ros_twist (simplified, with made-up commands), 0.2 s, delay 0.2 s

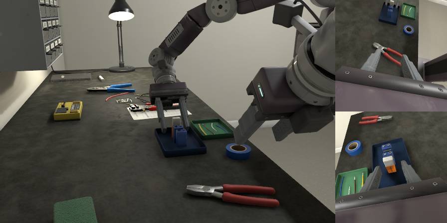R 481 -212 36, 0 79 -62, 100 0 0, 54. L 439 186 168, 0 -70 -71, -100 0 0, 54. Camera 666 584 344, -19 -93 -31, -98 20 -1

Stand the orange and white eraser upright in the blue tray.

right_twist: {linear: {x: 0.001, y: -0.114, z: 0.156}, angular: {x: 0.00, y: 0.00, z: 0.00}}
right_gripper: {position: 0.054}
left_twist: {linear: {x: 0.000, y: 0.000, z: 0.000}, angular: {x: 0.00, y: 0.00, z: 0.00}}
left_gripper: {position: 0.054}
